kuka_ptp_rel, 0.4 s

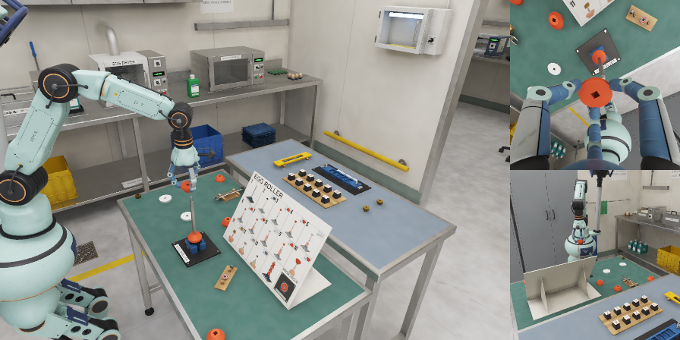R joints 28 19 88 4 66 122, 448 -237 285, 0 0 -100, -88 -47 0, 47, tips 0 -31 147, 28 16 146, -27 16 147. Torso joints 262. Base. Camera 78 -1210 902, 49 73 -48, 83 -55 1

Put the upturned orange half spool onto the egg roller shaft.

PTP_REL {A1 1.55, A2 1.49, A3 -1.85, A4 0.23, A5 0.47, A6 -1.60}
GRIP(32.5)
SET_index({index_x 0.1, index_y -1.3, index_z 0.4})
